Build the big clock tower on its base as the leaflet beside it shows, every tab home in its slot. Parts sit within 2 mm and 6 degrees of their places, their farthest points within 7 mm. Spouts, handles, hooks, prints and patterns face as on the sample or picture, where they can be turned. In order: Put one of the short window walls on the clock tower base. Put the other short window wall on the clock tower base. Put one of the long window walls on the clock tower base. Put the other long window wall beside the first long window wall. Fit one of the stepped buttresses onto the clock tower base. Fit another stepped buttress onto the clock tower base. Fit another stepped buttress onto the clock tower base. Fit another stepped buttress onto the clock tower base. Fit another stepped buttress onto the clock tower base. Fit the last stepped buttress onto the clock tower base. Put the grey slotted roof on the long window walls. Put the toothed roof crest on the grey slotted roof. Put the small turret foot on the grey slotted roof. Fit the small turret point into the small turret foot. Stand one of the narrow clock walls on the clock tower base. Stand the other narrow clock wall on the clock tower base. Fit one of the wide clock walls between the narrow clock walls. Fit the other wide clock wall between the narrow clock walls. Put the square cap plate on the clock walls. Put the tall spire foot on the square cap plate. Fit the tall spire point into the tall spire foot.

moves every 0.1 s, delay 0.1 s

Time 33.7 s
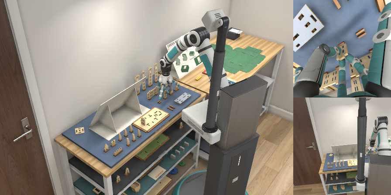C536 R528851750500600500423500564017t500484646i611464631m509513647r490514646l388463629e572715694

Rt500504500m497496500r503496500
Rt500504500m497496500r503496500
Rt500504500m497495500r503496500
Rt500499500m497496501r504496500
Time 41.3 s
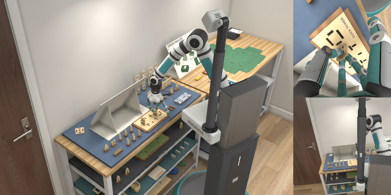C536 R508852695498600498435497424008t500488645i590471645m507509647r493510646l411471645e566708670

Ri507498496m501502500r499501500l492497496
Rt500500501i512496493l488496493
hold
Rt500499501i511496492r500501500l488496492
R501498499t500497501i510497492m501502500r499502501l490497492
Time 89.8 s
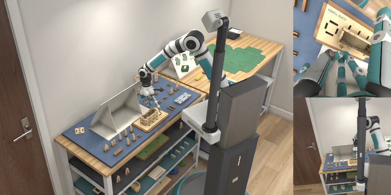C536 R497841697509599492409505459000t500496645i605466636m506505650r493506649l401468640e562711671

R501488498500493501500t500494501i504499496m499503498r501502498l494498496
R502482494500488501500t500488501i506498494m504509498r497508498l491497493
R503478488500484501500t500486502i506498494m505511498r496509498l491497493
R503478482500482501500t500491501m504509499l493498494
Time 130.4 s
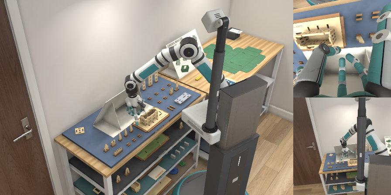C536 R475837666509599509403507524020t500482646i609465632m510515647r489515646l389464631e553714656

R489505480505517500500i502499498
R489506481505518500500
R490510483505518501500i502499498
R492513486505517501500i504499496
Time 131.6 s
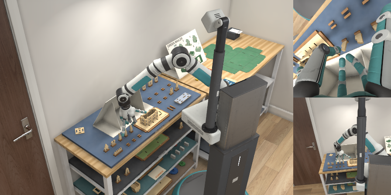C536 R468845655514597517423500564020t500482646i609464632m510515647r490515646l389464631e542725648

hold
R501506500
R501513500
R501516500
R501513500
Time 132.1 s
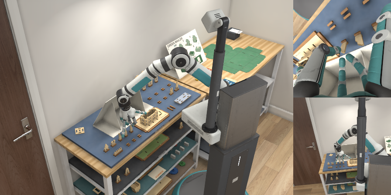C536 R468849655514597517423500564020t500482646i610465632m510515647r490515646l389464631e541726648

R501507500500500500500
hold
hold
Rt500501500i503499497m499498499r501499500
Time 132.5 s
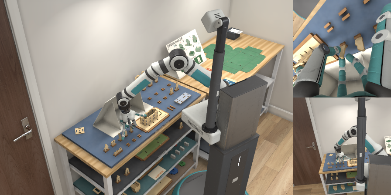C536 R468852655514597517423500564020t500482646i610465632m510515647r490515646l389464631e539728648

Rt500505500m497495499r503496500
Rm497495500
Rt500505500m497496500r503496500
Rt500505500m497496500r503496500
Rt500505500m497496500r503496500
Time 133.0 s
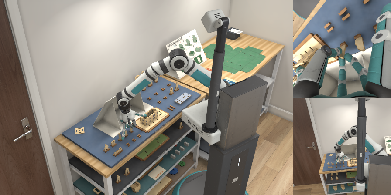C536 R468852655514597517423500564011t500487646i610465632m508510647r492511647l389464631e539728648

Rt500505500m497496500r503495500
Rt500500499m499499499r503495500
Rt500506496i502499498m496495496r504495496l499500499
Rt500512492i499500500m492491492r507491492l502500502
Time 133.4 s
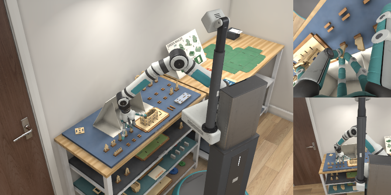C536 R467852655514597517423500564006t500489648i610465632m507508648r493509649l389464631e539728648

Rt500516490i496501503m490488491r509489490l505501504
Ri494502505l507502506
Ri496501503l506502505
Ri498501502r508490492l506502505
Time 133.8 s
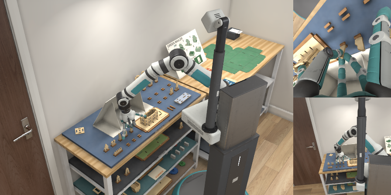C536 R468852655514597517423500564003t500491646i603466638m506508647r494507647l394465635e539728648

Ri499501501
R501498500
R501491500
R502484500500501500500
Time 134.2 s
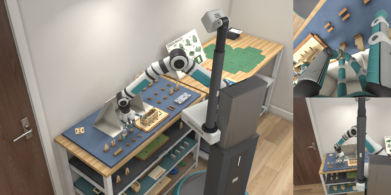C536 R468852655514597517423500564003t500491646i601468639m506508647r494507647l399467639e539728648

R506480500500506502500i499500501m492488491l501501501
R510480499501512503500
R516480499501516504500
R523483499500517504500
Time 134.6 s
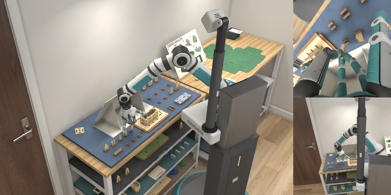C536 R469845655514598517430498571003t500491646i600468640m506507647r494507647l400468640e544723648

R527486500500517504500
R528488500500518504500
R528490500500518504500
R529492501500518504500r508491493
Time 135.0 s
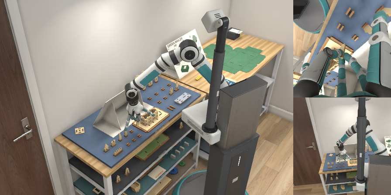C536 R480838655511599513452494587003t500491646i600468640m506507647r494507647l400468640e554714649

R529494502500518504500
R530494503500517504500
R529495505500517503500
R529495508499518503500
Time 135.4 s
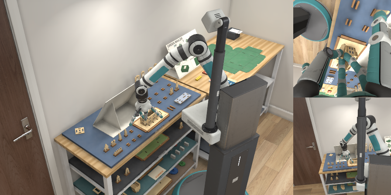C536 R493836655508599511478491597003t500491646i600468640m506507647r494507647l400468640e565707651

R527496511499518503500
R526496514499518503500
R523497518499518503500
R520498521499517503500
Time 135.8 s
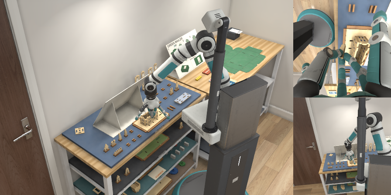C536 R504834660505600507506492600003t500491646i600468640m506507647r494507647l400468640e576702653

R517499524499517502500
R514501526499518502500
R510504527499518503500m491487491r507492494
R509507526499518502500
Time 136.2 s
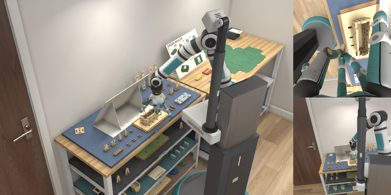C536 R511834671503600504533495594003t500491646i600468640m506507647r494507647l400468640e582700656

R507512523499518502500
R506516520499517503500
R504516512499513502500
R502514505500509501500
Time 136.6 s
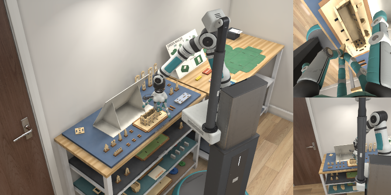C536 R514840681500600501558499582003t500491646i600468640m506507647r494507647l400468640e580701660

R501508501
hold
hold
hold
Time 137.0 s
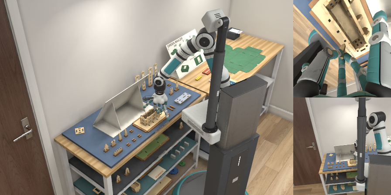C536 R514844682499600501564500577003t500491646i600468640m506507647r494507647l400468640e577702661

hold
R498503503501499501500m491486490
R496508506501498501500
R497511504501498501500
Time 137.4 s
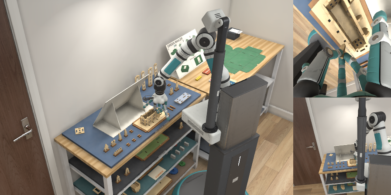C536 R514844683498600502564499577003t500491646i600468640m506507647r494507647l400468640e576703661

R499511502
R501506501
Rt499515491r507493495
R501499500
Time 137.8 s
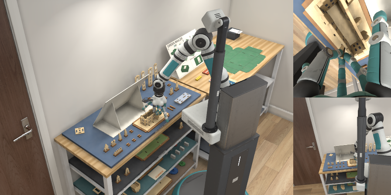C536 R513849684498600503562499578003t500491646i600468640m506507647r494507647l400468640e572704663

hold
hold
hold
hold
R501499500501501499500
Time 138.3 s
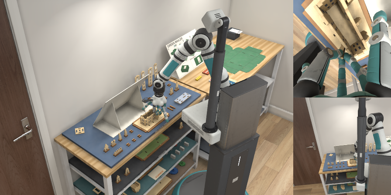C536 R513849684498600503562499578003t500491646i600468640m506508647r494508647l400468640e572704663

R501500499
R500503499m491485488
R501505500
R501503500
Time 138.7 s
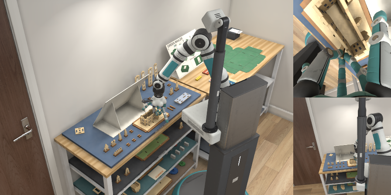C536 R512850684499600504563498578003t500491646i600468640m506507647r494508647l400468640e571705663

R501501500
R501501500500500499500
hold
hold
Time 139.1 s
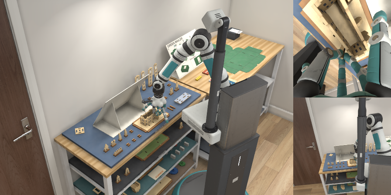C536 R513850684499600504563497578003t500491646i600468640m506508646r494508647l400468640e570705663

R501500500t499518488m489483487r509490492
Rt499517488m490484488r509489492l499499499
Rt500506497m496494497r503496498l499500500
Rt500499500m501500500r500501500
Rm501500500r499501500
Rt500499499m501501499
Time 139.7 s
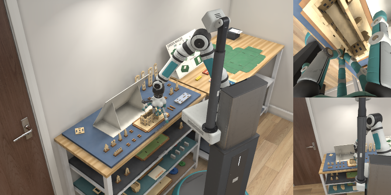C536 R512850684500600504563497578006t500490647i600468640m506508647r493509648l400468640e570705663

Rr500501500l501500501
Rt500498500m502503500r499502500
Rt500498500l501500500
R501498500500501501500m503503501
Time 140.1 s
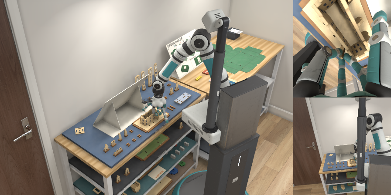C536 R513851684500600504563497578009t500488646i600468640m506509645r491510648l400468640e570705663

R502493499500503501500
R503489499500506501500t500501500m503502501l497499498
R503489498501508502500t500501500i505498496m501500500r500501499l495498497
R503492498501509502500t500500501i507498495l489496492
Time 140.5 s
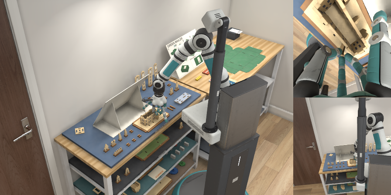C536 R513848684498600504568498573012t500487646i600468640m509512646r491511648l404469643e573704662

R503494499500509502500i510497492m499500500l486495489
R502496500500509502500t500499500l490497492
R502496499501509502500i506498495r501500500l492498493
R501496499501509503500i504498496l496499496
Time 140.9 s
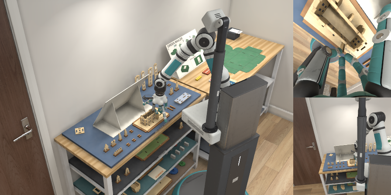C536 R513845683496600506578500563012t500487647i609465633m508512646r491512647l391465633e576703661

R502497499500509503500l497499497
R502498500500509502500
R501498500500509502500
R501497499500509502500
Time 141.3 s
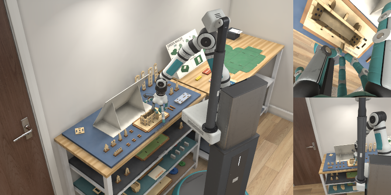C536 R514844683493600507586502552012t500486646i611464631m508512646r492512647l388464630e578702660

R502497499500508502500
R502498500500507502500
hold
R501499500500501501500
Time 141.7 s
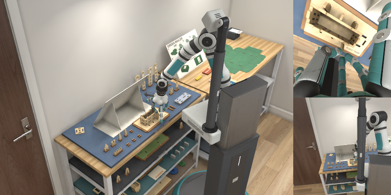C536 R514844683491599508591505541012t500486646i611464631m508512646r492512647l388464629e580701660

hold
Rt500503500m498497500r502497500
Rt500504500m497496500r503496500
Rt500504500m497496500r503496500
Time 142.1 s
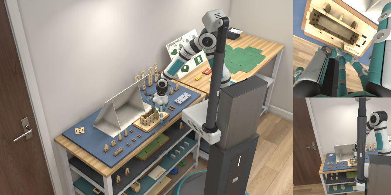C536 R514844683490599508591506541010t500488646i611464631m508511647r493511647l388464629e580701660

Rt500504501m497496500r504495500
Rt500504500m496495501r505494501
Rt500505500m495494501
R501501500t500509495i501500499m493492494r508491494l501500501
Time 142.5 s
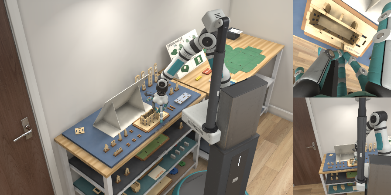C536 R514844683490599508591506541001t500493647i611464631m507507649r494506650l388464629e580701660

R501504501t500520486i499501501m485483484r515481486l505501504
R500505501t500524481i494502505m482480481r519478483l506502505
R500504501t500517489i491503507m486485489r515483489l506502505
R499503502t500509494i491503507m490491493r510489493l506502505
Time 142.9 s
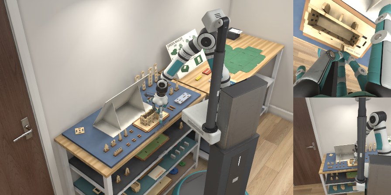C536 R513845683490599508591506541000t500497645i606466636m506504648r495504650l392465633e578702660

R498503504t500515490i496501503m487486489r514484488l506502505
R497503505t500517489i502499498m486485488r515483487l506502504
R497503504t500518488i505498497m485484487r515482486l505502503
R498504503t500518487i505498496m485484486r516482486l503501502
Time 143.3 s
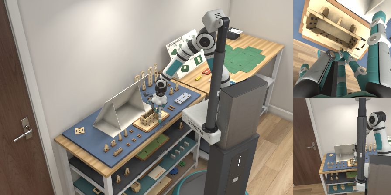C536 R511846685490599508591506541000t500496646i599468641m506504649r495504650l399467639e577702661

R500505501t500519486m484483485r516481485l503501502
R501507500t500518487i501500499m485484486r516482486l502500501
R501509500t500515490i499501501m487487489r514485488l501500500
R501508500t500511494m490490492r511488492l498499499
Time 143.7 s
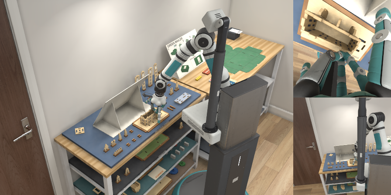C536 R511847685490599508591506541000t500496645i603466638m506504649r494504650l403468641e575703662

Rt500506497i500500499m493493495r509492495l496499498
R503506500t500504498i503499498m494494496r508493495l495498497
Rl495499496
Ri503499498l496499496
